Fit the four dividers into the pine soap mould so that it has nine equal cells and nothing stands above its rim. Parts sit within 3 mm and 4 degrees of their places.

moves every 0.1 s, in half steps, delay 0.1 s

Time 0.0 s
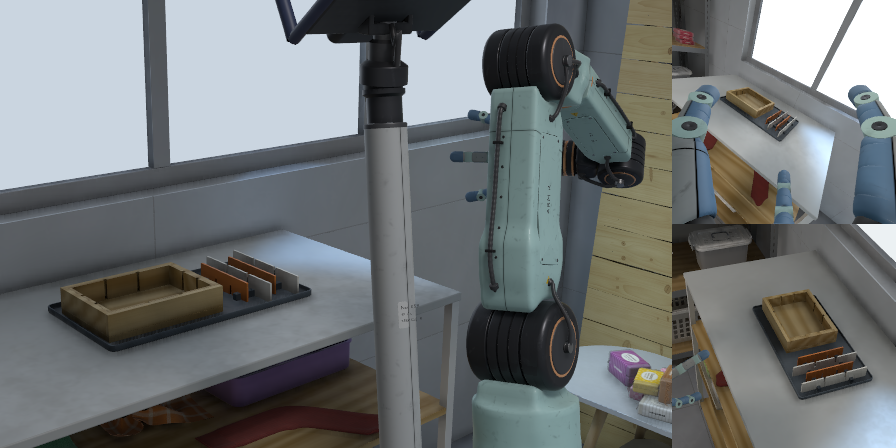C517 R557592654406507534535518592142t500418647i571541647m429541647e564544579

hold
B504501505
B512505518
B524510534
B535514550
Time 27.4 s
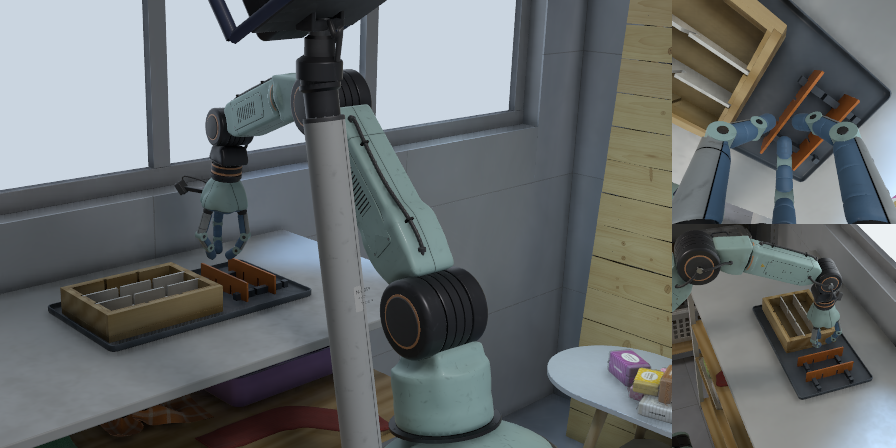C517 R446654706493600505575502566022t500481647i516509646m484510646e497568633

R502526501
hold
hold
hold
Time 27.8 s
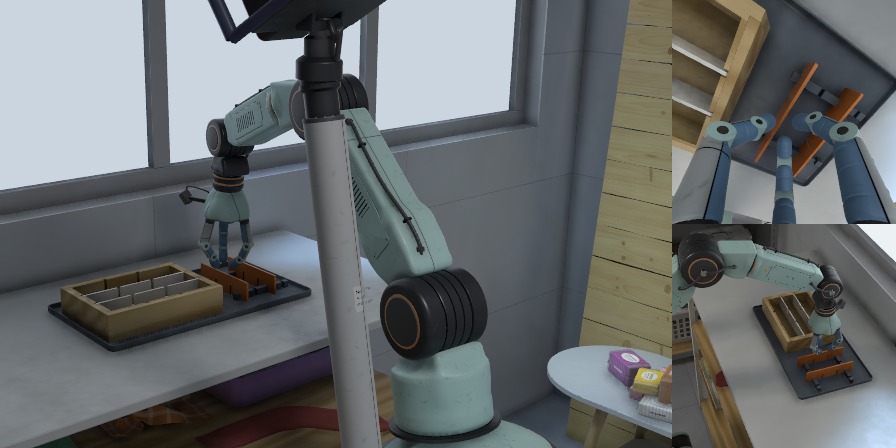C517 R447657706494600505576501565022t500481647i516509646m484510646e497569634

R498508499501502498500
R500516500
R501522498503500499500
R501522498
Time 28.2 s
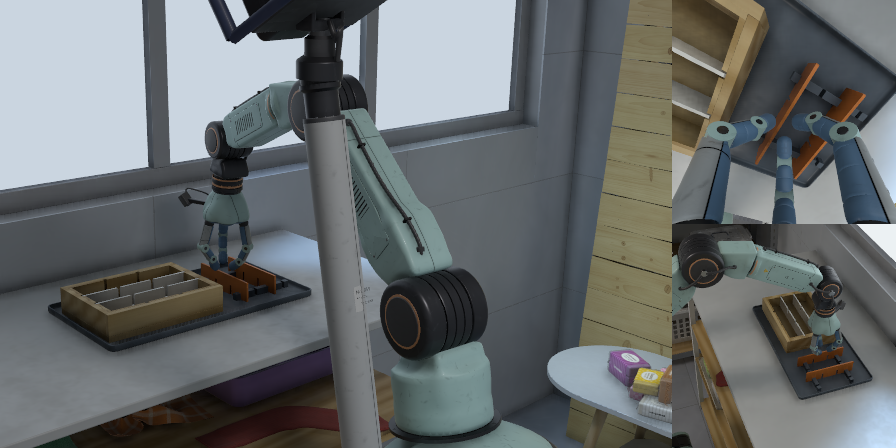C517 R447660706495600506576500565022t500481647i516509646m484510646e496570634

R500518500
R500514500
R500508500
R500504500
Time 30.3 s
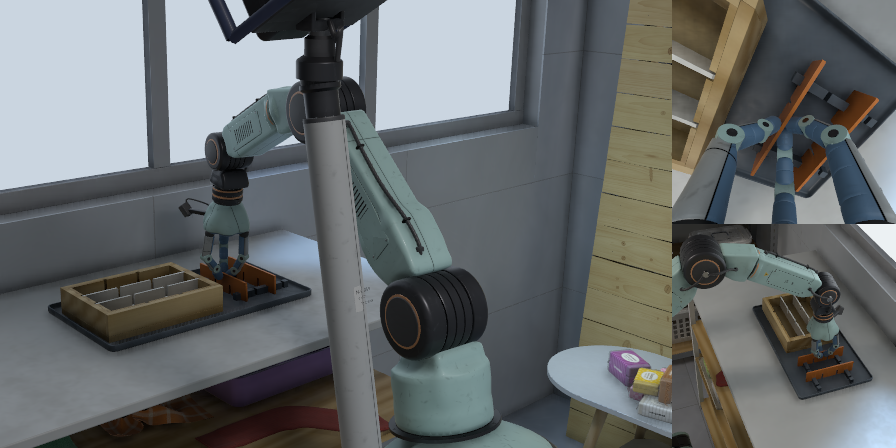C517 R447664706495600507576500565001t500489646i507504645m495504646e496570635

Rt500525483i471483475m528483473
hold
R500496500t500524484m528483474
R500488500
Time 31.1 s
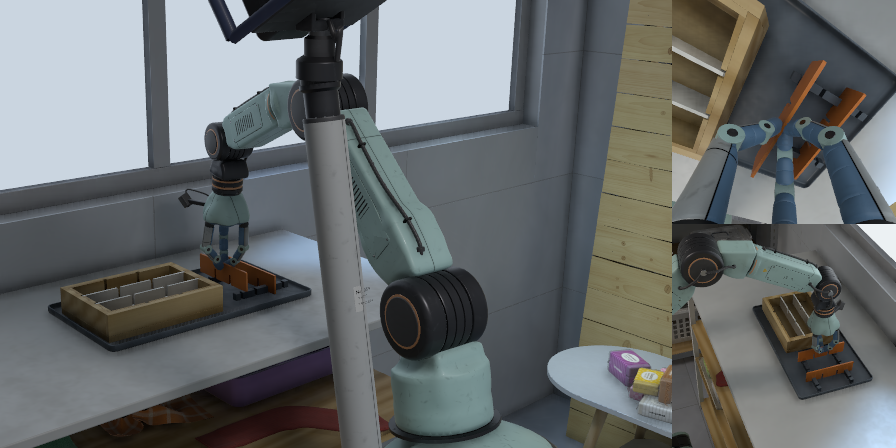C517 R447653706495600507576500565000t500490645i506504645m495504646e497568633

R475428480498500499500
R453438461497500497500
R433464445497500497500
R422488434497500497500
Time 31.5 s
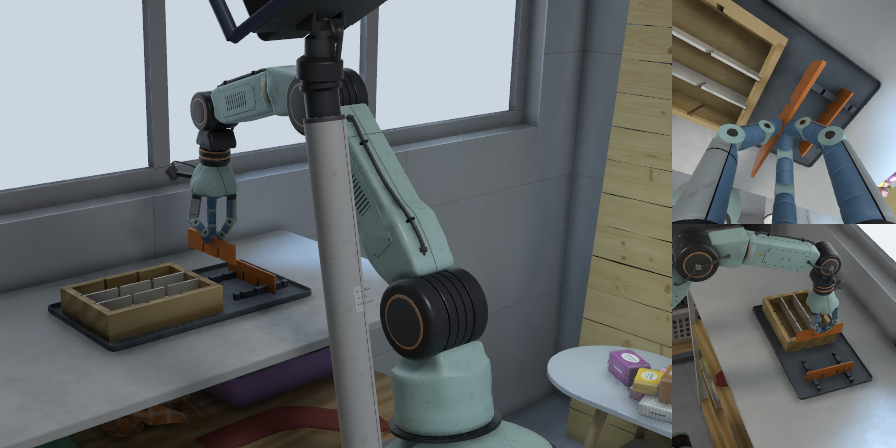C517 R438642698496600506576499565000t500490645i506504645m495504646e495566629

R419502431497500497500
R417504430496500499500
R417502430496498499500
R419502431497498497500
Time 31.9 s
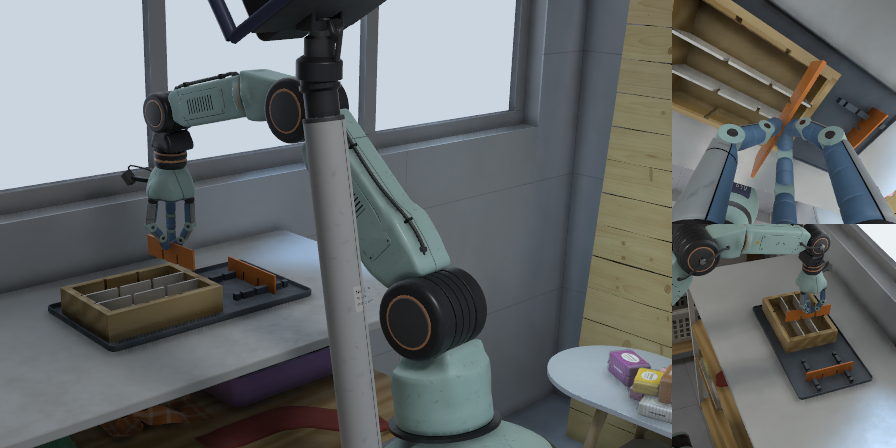C517 R417643681499600503576499566000t500490645i506504645m495504646e486570625

R421502432497500497500
R429506439496500499500
R455518462
R478530483
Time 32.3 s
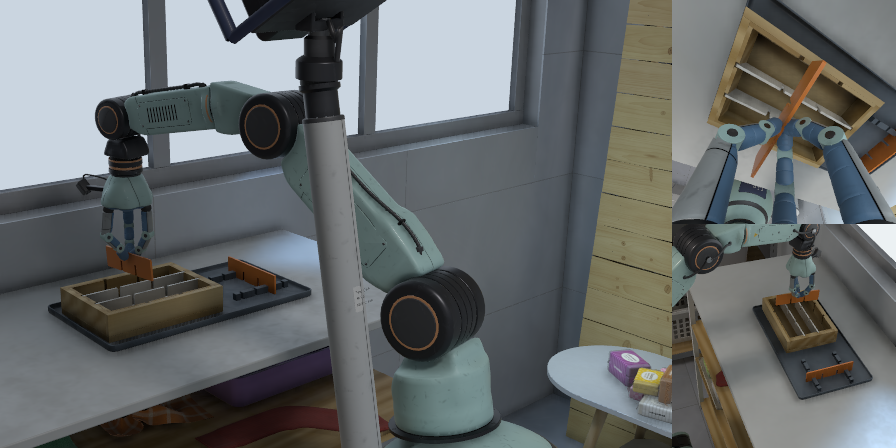C517 R405644671500600502575499566000t500490645i506504645m495504646e477575622

R495522496
R500508500
hold
hold
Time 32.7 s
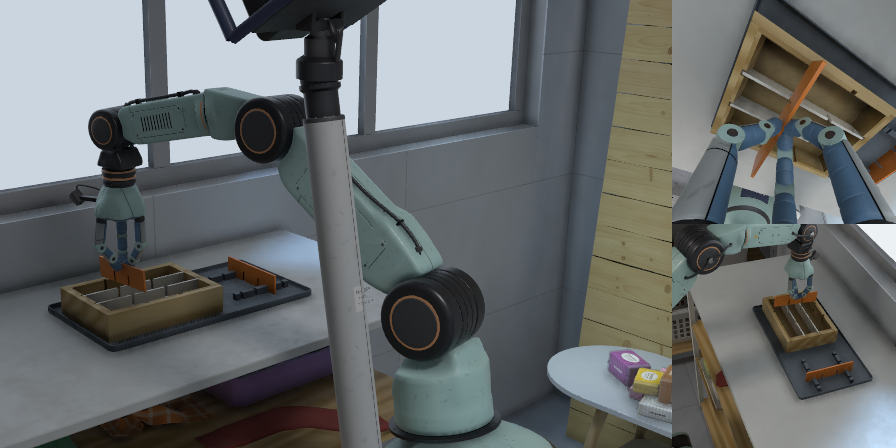C517 R404648670500600502575499566000t500490645i506504645m495504646e477576622

R506500500499502502500
R510502502499502504500
R508504501
R502508501
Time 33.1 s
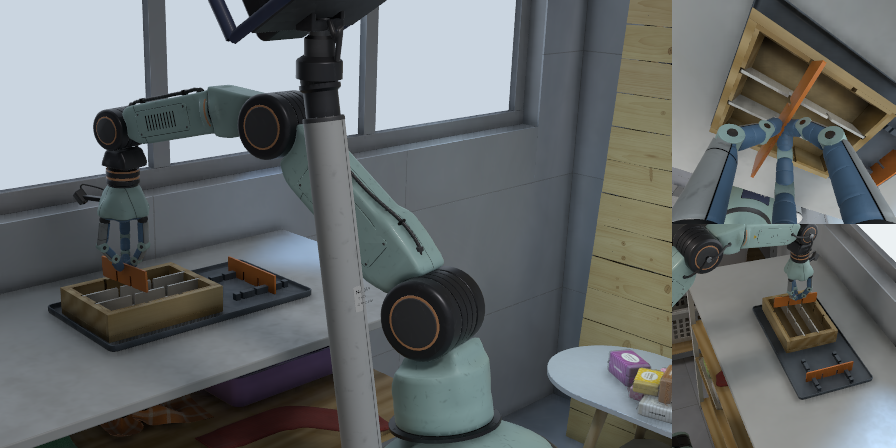C517 R406648670498600501576501565000t500490645i506504645m495504646e478574622

R498510499
R500512500
R499510502
R499506504
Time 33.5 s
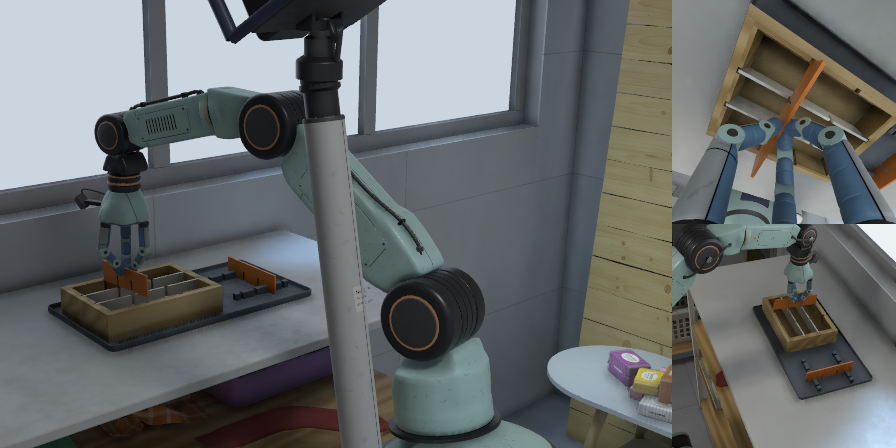C517 R406650670498600501576501565000t500490645i506504645m495504646e478575622

R499506502502500501500
R500506500503500503500
R501506498505500504500
R501508498505500504500
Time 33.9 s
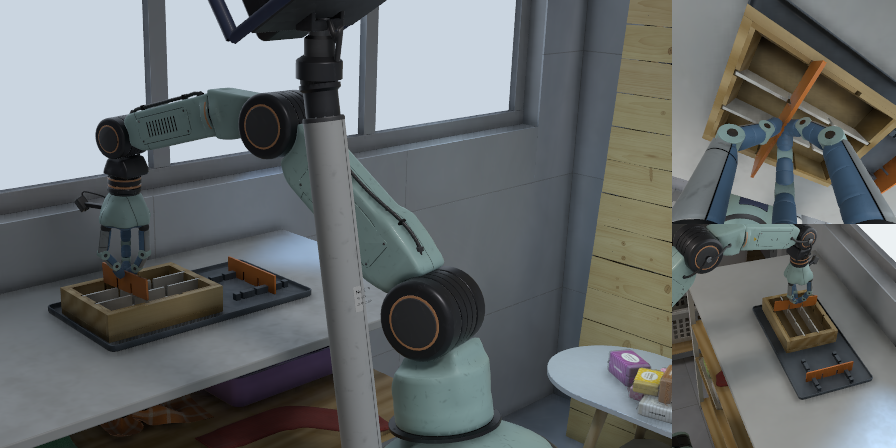C517 R406652671496600503576501565000t500490645i505504645m495504646e479573622

R501510496505500504500
R503514497505500504500
R503518497
R503522499501500503500
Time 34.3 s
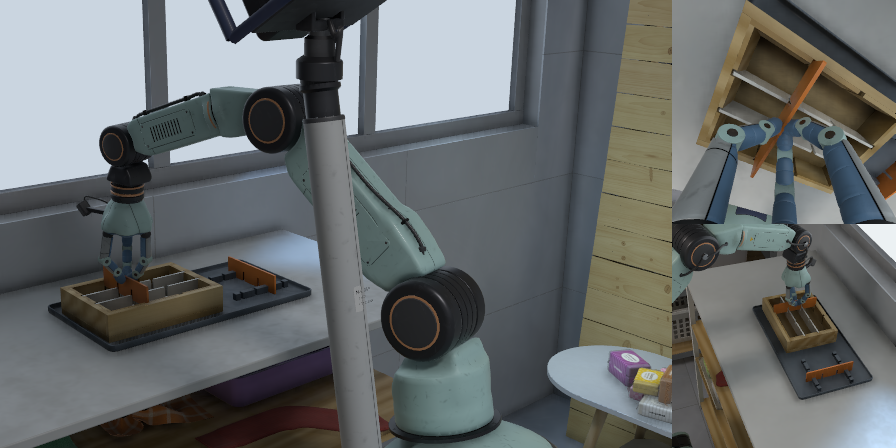C517 R406655670494600506576501565000t500490645i505504645m495504646e480571620

R500526500
R500526500
R500522500
R500514500
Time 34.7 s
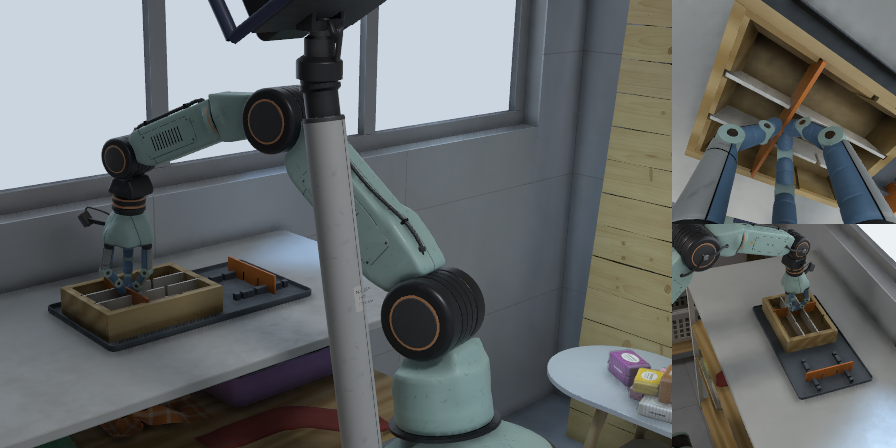C517 R406660670493600506576501565000t500490645i505504645m495504646e480572621

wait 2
R500502500
hold
Rt500518489i478487483m522486481
Rt500506497i492495495m508495495
Rt500499500i501500500m499500500
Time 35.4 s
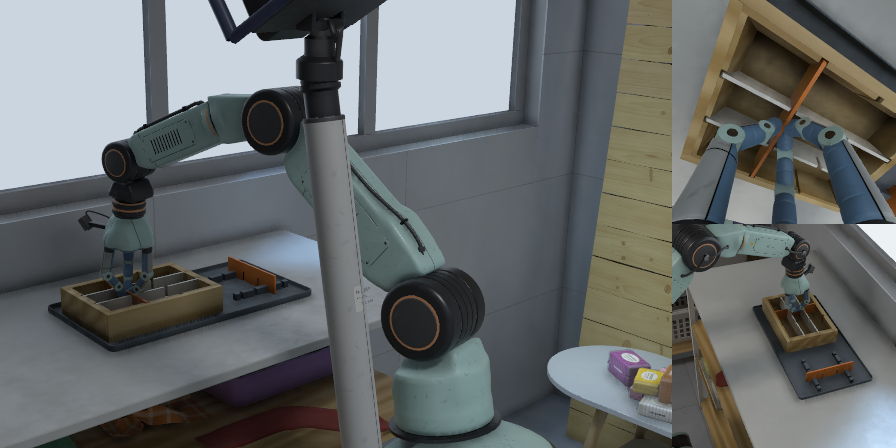C517 R406661670493600506576501565000t500490646i506504645m495504646e479572621

Rt500497500i502502500m497502500
Rt500496500i504502500m496503500
Rt500493500i506504501m489505500
Ri506503501m487506501
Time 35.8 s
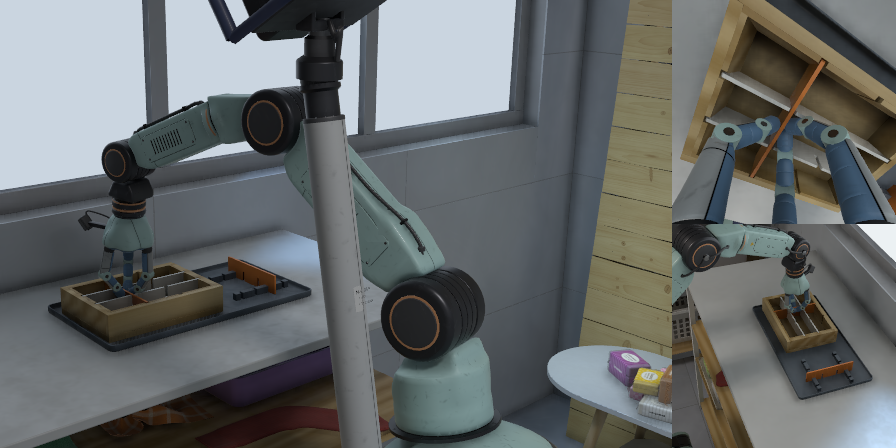C517 R406661670493600506576501565006t500485646i509506645m494505645e479572621

Rt500498500i505503501m485506502
R501498498i506502501m485506503
R503482499i506502502m484506505
R506462502i506502502m485505505
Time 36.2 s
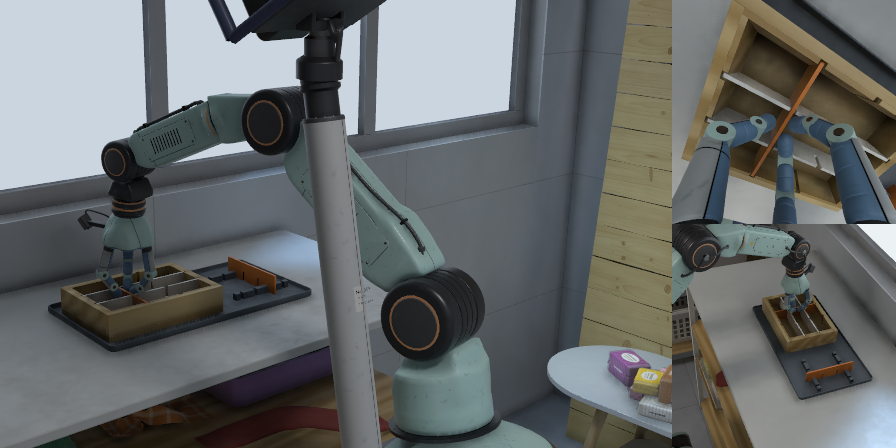C517 R406659670493600506576501565020t500482646i515509646m484510644e480572621

R523454519i502501501m489503504
R543458538i499500500m500499501
R561476555m507497499
R570492563501500498500m508497499
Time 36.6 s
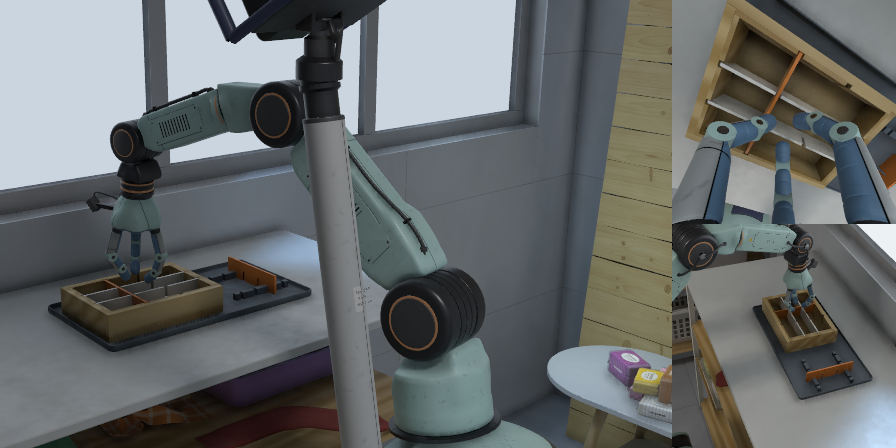C517 R413651676493600506576501565027t500482646i517510647m476512648e486568622

R573500566m506498499
R575502567
R573502566
R573502566
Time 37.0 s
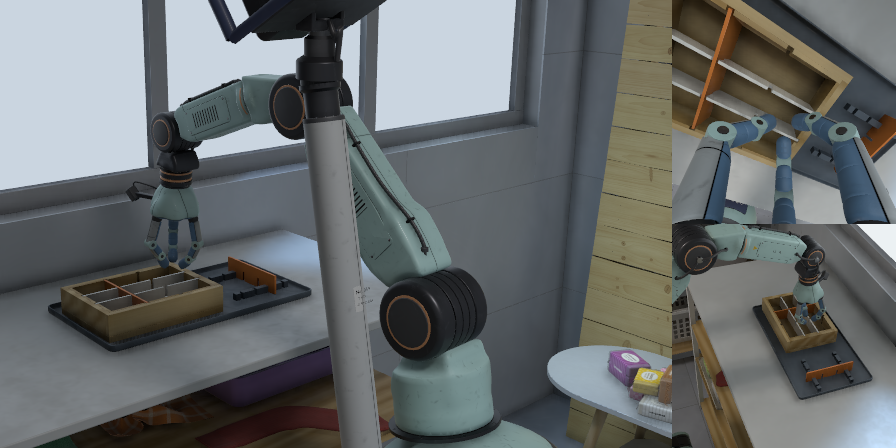C517 R431651692493600506576501565021t500482646i516509647m483509647e492566627

R575502567
R573502566
R575502567
R572502564501500498500
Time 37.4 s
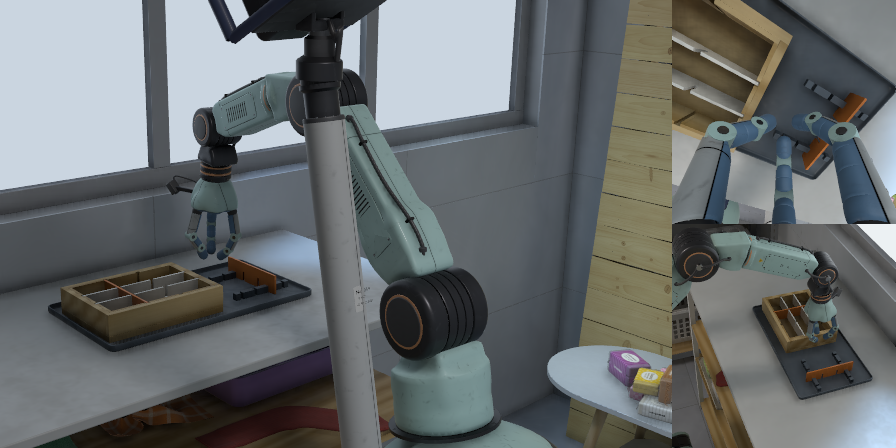C517 R447651706494600506576501565021t500482646i516509647m484509647e498567633

R569506560
R559514552
R537524533
R511532511
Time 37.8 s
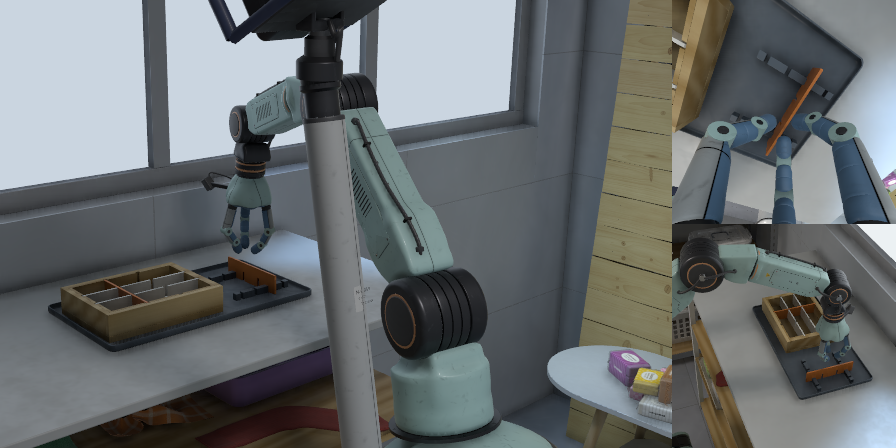C517 R460654717494600506576501565021t500482646i516509647m484509647e502570638

R500524500
hold
hold
R500498500
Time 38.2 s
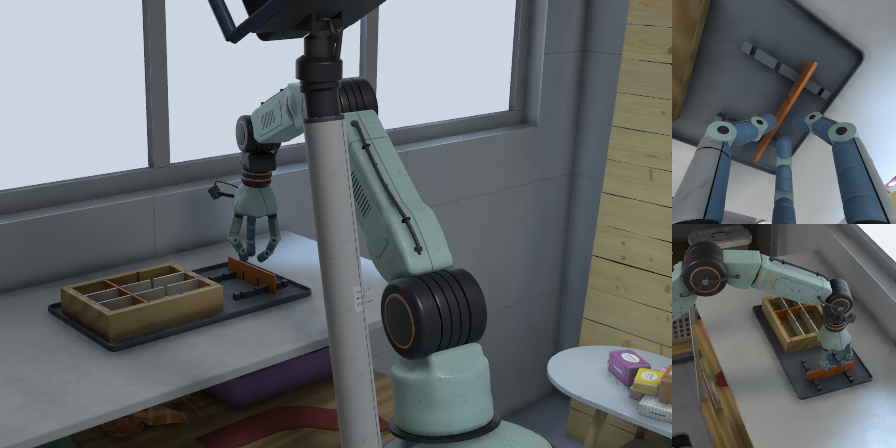C517 R460657717494600506576500565021t500482646i516509647m484509647e501571639

R500500500
R500508500499500497500
R498516499
R498520499
R500522500
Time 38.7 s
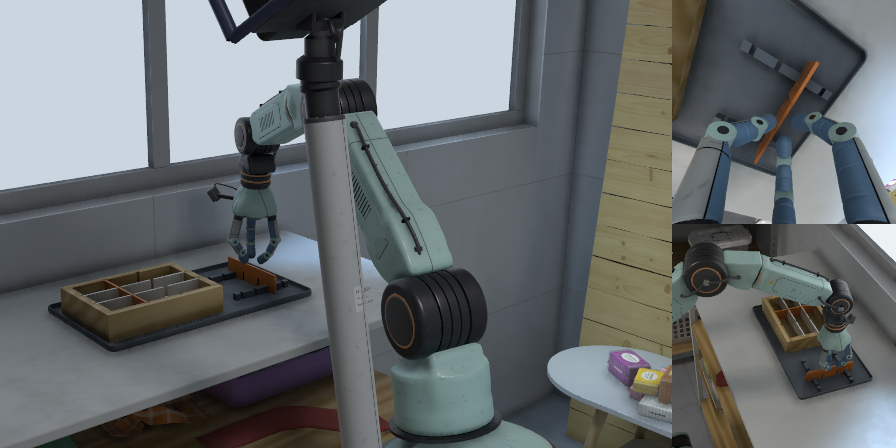C517 R460660717495600506576500565021t500482646i516509647m484509647e500572640

R500520500
R500514500
R500508500
hold
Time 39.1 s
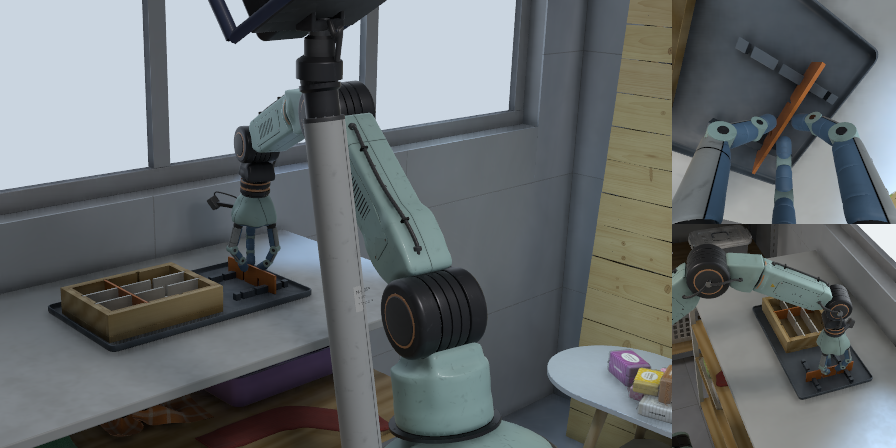C517 R460663717495600506576500565021t500482646i516509647m484509647e500573640

R500502500
hold
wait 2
Rt500504501i495497500m505497500
hold
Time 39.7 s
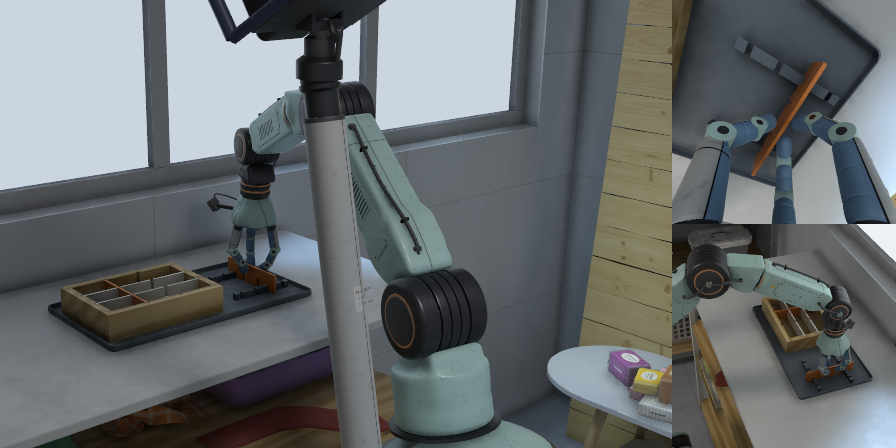C517 R460664717495600506576500565021t500482646i516509647m484509647e500573641

Rt500505500i495497500m505497500
Rt500506500i495497500m505497500
Rt500506500i495497500m505497500
Rt500503500i495497500m505497500
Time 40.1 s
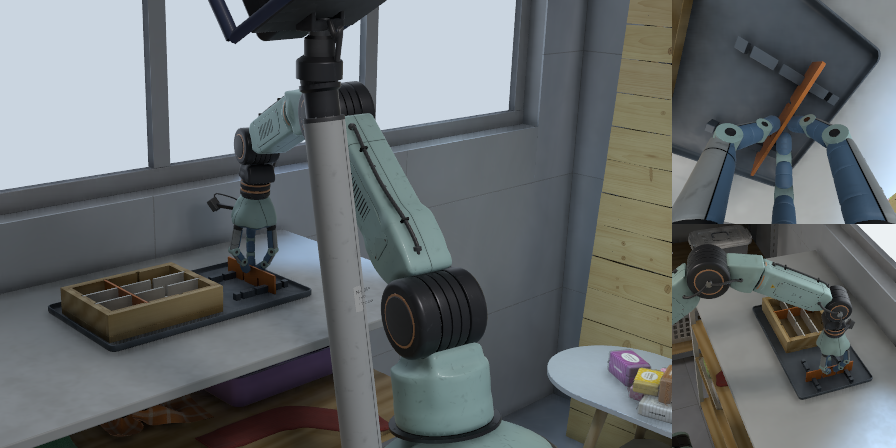C517 R460664717495600506576500565008t500488647i510506647m489506647e500573641

Rt500500499i499499499m506496499
Rt500507497i493495496m507495496
Rt500518491i482488487m518489487
Rt500527484i472483477m527484477
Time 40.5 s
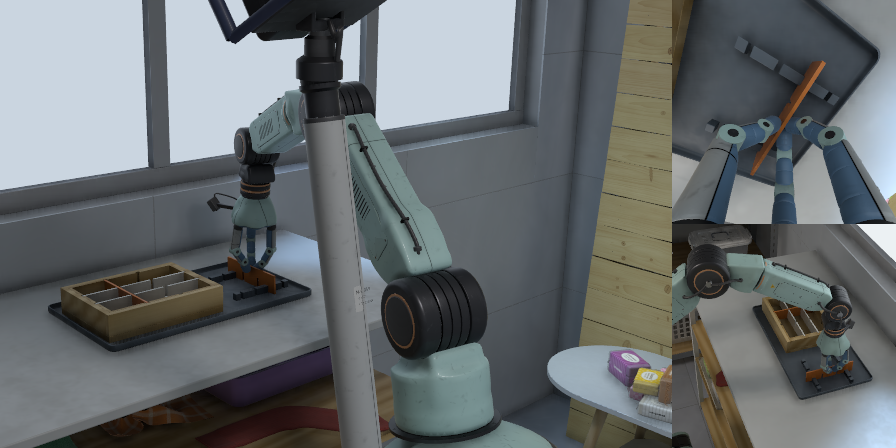C517 R460664717495600506576500565002t500489647i507505647m493505647e500573641

R500498500t500528481i471481473m528482473
R502492501m528481474
R502482501
R500472500t500526482i472481474m527481474
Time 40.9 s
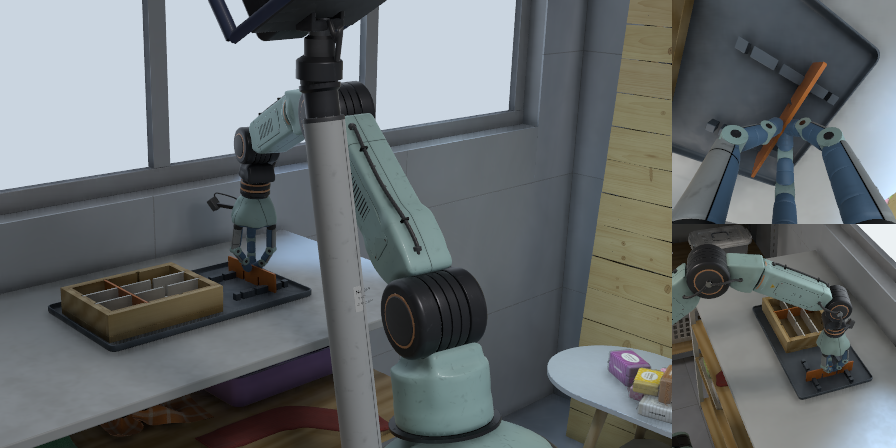C517 R460662717495600506576500565000t500491646i505505646m495505646e500573640

R500456500
R500436500
R487426489
R466428472
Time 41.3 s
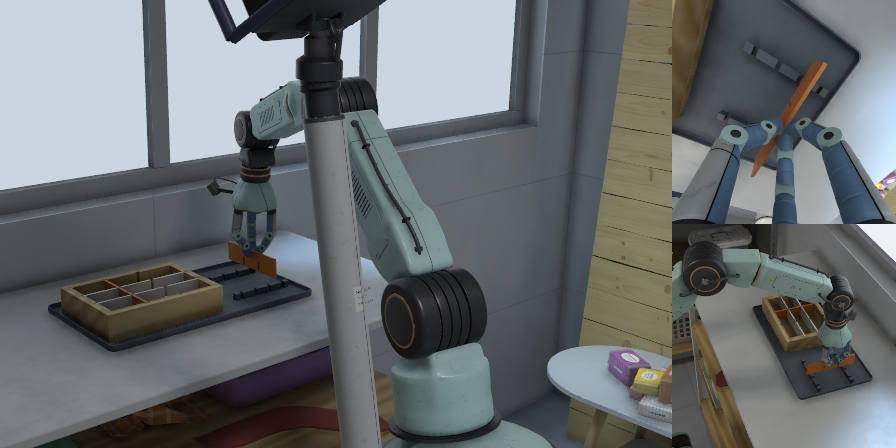C517 R459651717495600506576500565000t500491646i505505646m495505646e501569637

R445450454497500497500
R428476441
R418496433496500499500i473480474m526480474
R417502430494500498500
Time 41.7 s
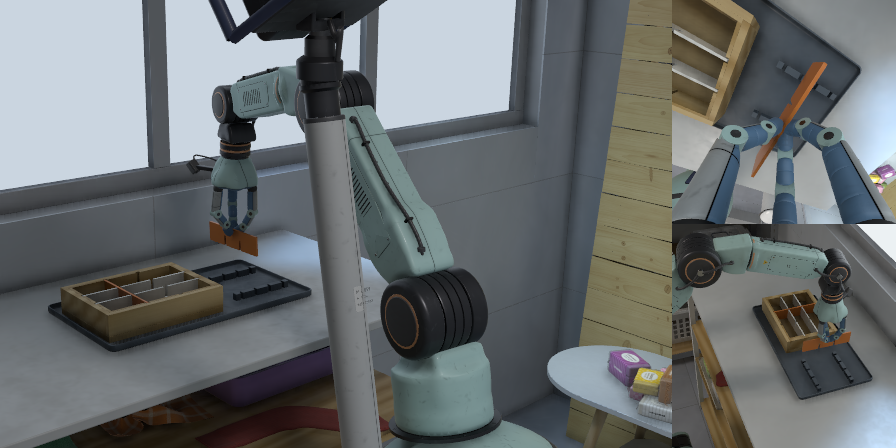C517 R447642706497600505576499565000t500491646i505505646m495505646e496568632

R419502431
R419502431496500499500
R421502432494500498500
R426502436
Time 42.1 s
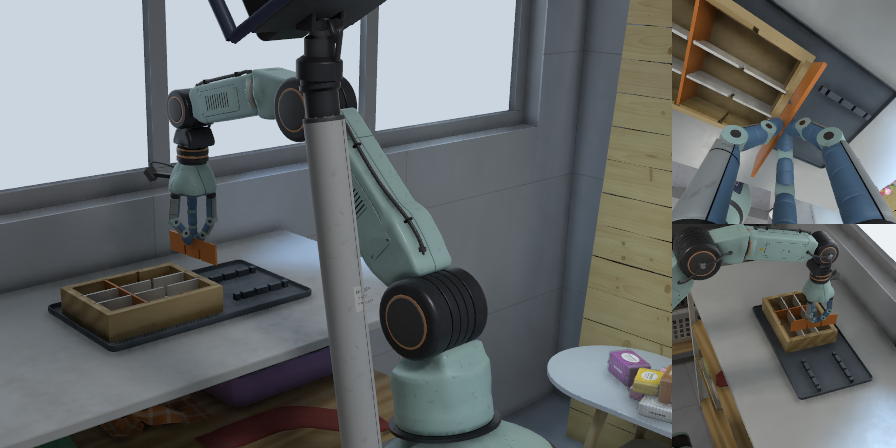C517 R429642691499600502576500565000t500491647i505505646m495505646e488570628

R442512450496500499500
R467526473
R490528492i474479475m526479475
R499516497
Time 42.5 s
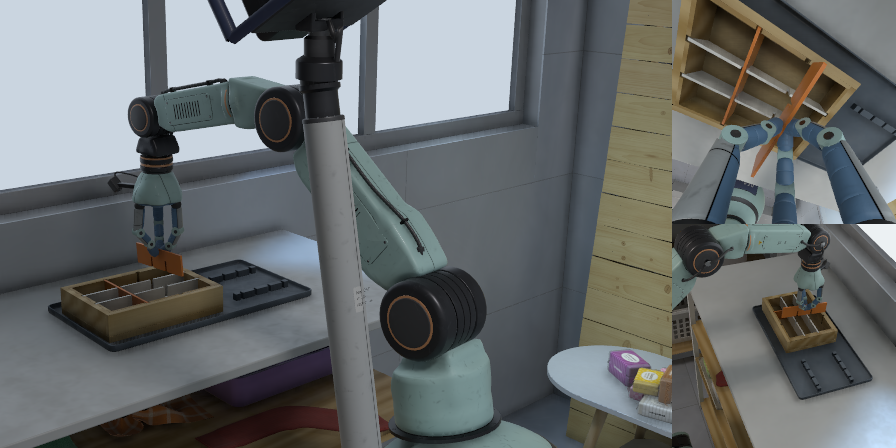C517 R418646682500600500576500565000t500491647i505505646m495505646e484572626

hold
hold
hold
R502504501499500502500
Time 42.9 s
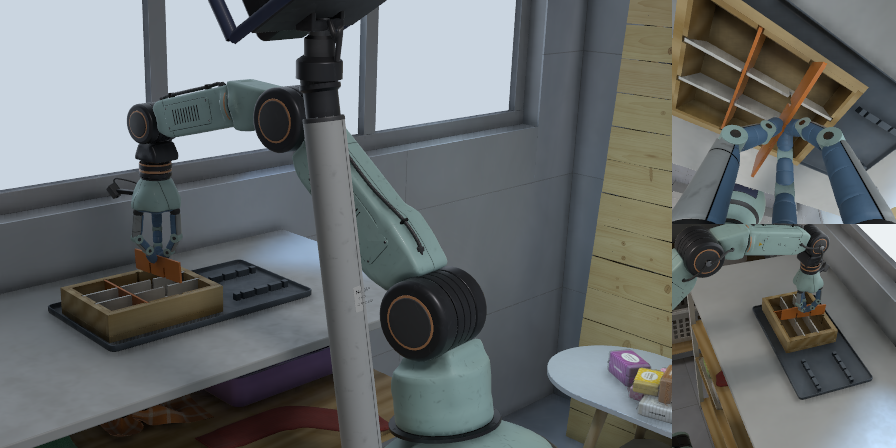C517 R418647682499600500576501565000t500491647i505504646m495504646e484572626

R502510501
R502512501501500503500
R500512500t500527481m525479475
R500510500
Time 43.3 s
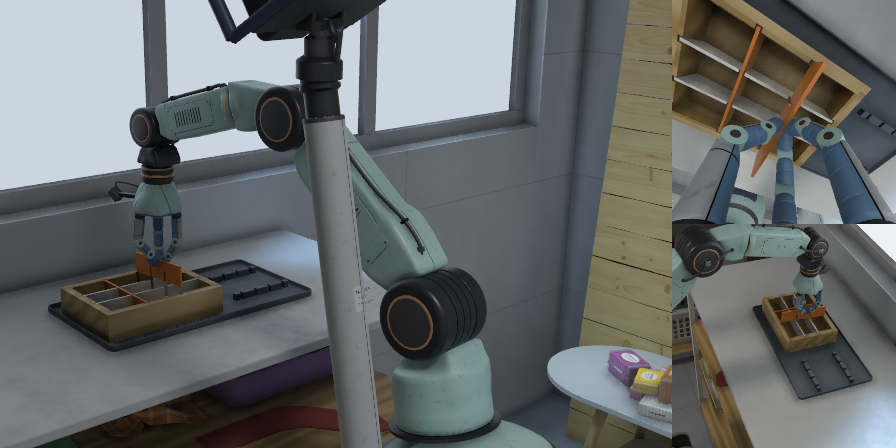C517 R419650682498600500576502565000t500491647i505504646m495504646e484572626

R499508502
R499506502
R499506502501500503500
R500506500505500504500
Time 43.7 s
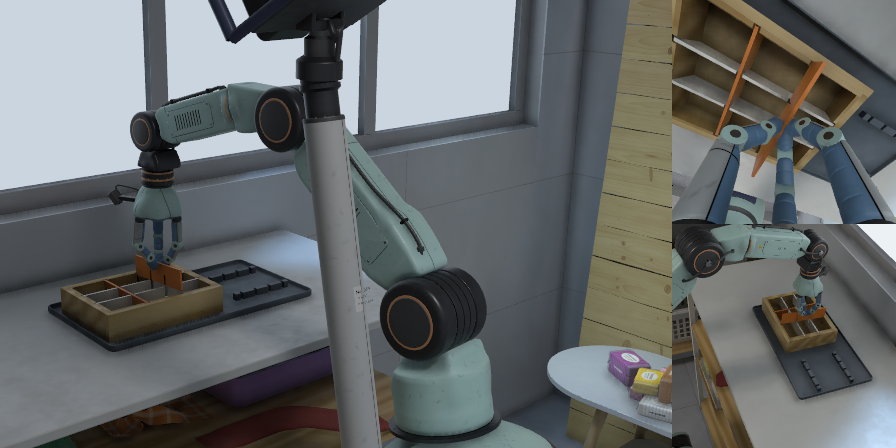C517 R419651682497600501576502565000t500491647i505504646m495504646e484572627

R501506498507500505500i475479476m524479476
R501510496505500504500
R503516497503502503500
R503520499503502503500
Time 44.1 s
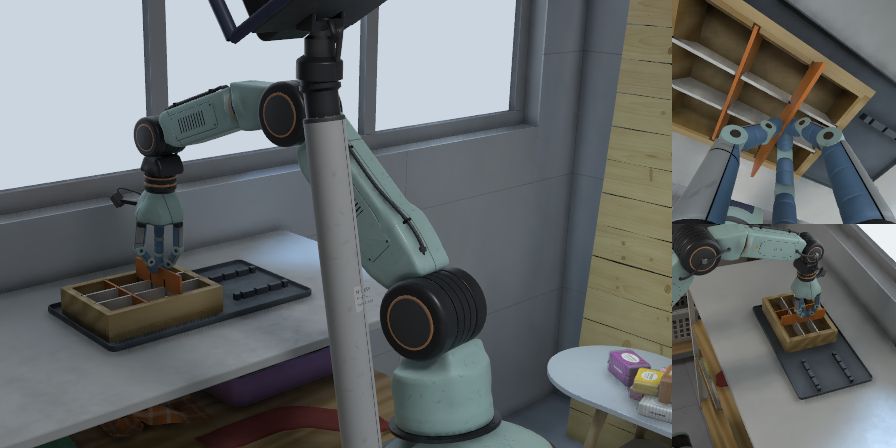C517 R419654682494600504576502565000t500491647i505504646m495504646e486569625

R503522499
R501524498
R500526500
R500520500
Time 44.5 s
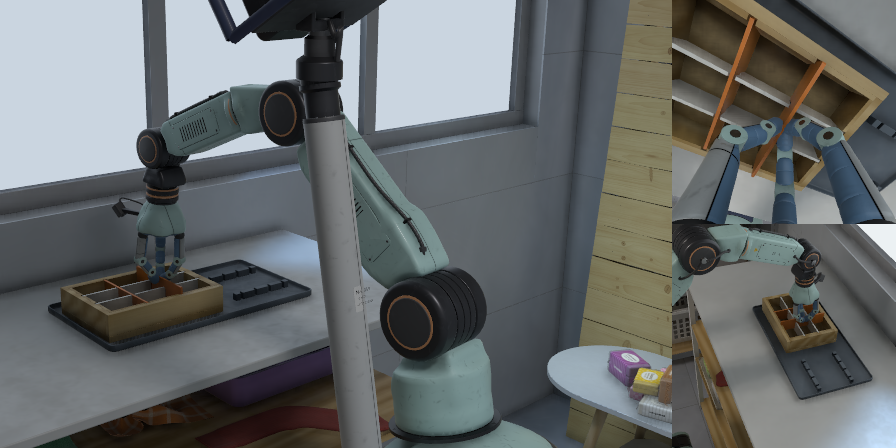C517 R419659682493600505576502565000t500491647i505504646m495504646e486570625

R500514500m523478477
R500508500
hold
hold
